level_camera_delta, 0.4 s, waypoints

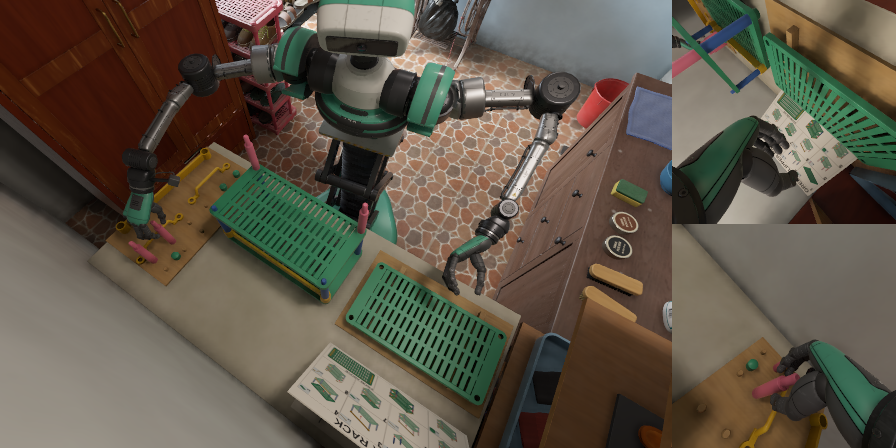R -533 891 446, 0 100 0, -31 -1 -95, 32, tips 15 23 124, 24 70 125, 6 71 125, -10 40 66, -22 39 60. L 335 807 232, -2 19 -98, 94 -33 -8, 34, tips 15 -23 125, 21 -71 125, 4 -71 125, -12 -72 122, -27 -74 109. Base. Camera 1820, 1 89 46, 100 -1 0

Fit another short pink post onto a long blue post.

R500510500500500500499t500500500i500499500m500499500r500500501l500501500 L500500500500500500499t500500500i500499500m500500500r500501500l500500500 B500500500
